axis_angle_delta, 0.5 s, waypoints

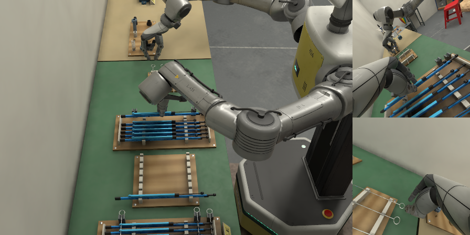R 666 -230 50, 2 21 -98, 100 -7 0, 4, tips 16 36 134, 17 65 136, 7 47 80, -11 43 72. L 632 100 62, 1 -3 -100, 5 100 -3, 0, tips 17 -42 135, 26 -59 136, 6 -58 135, -11 -46 60. Base. Camera 622 1062 1002, -3 -70 -71, -100 4 0

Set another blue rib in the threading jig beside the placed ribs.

right position: 0.0 0.1 0.0; rotation: -1.00 0.06 0.03 0.1; gripper: 0.4; thumb: 0.0 0.1 -0.1; index: -0.1 0.0 0.0; middle: 0.0 0.0 0.0; ring: 0.0 0.0 0.0
left position: -0.1 0.2 -1.9; rotation: -0.93 -0.35 -0.03 1.9; gripper: 0.0; thumb: -0.1 -1.1 -0.4; index: -0.1 0.6 -0.2; middle: 0.0 0.5 -0.2; ring: 0.0 0.0 0.0
base: 0.0 0.0 0.0
